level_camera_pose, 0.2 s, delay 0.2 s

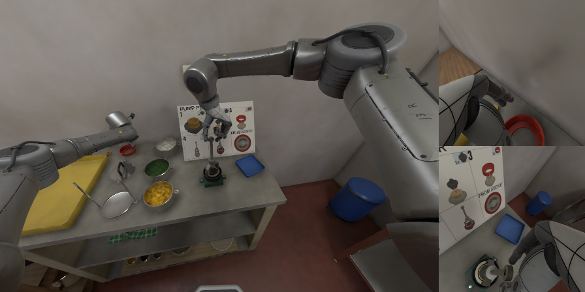R -28 345 454, -32 94 -12, 87 34 36, 18, tips 15 27 134, 16 75 135, 7 47 79, -11 44 71. L -549 538 657, 4 97 23, 98 0 -18, 101, tips 9 8 134, 26 -109 136, 6 -111 135, -11 -43 72. Base. Camera 604, 0 65 76, 100 0 0
R493586363468594488587534536018t500500500i500500500m500500500r500500500 L363635414504597523598500482101t500500500i500500500m500500500r500500500 B500500500

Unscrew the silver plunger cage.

R493586363470594517581534453018i500499500 L363635414504597523598500482102i500498500r500500501
